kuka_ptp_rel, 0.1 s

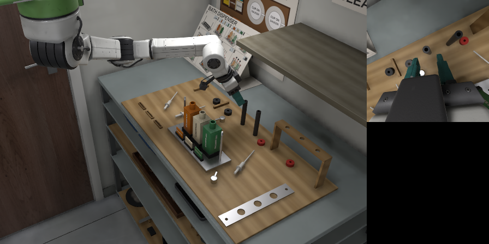R joints -47 62 81 84 -51 -66 -20, 950 -17 142, 49 -13 -87, -26 -97 0, 40. Torso joints 570. Base. Camera 154 -934 950, 41 68 -61, 86 -51 0

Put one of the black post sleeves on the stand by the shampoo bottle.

PTP_REL {A1 0.64, A2 0.13, A3 0.49, A4 -1.62, A5 -0.30, A6 1.28, A7 0.34}
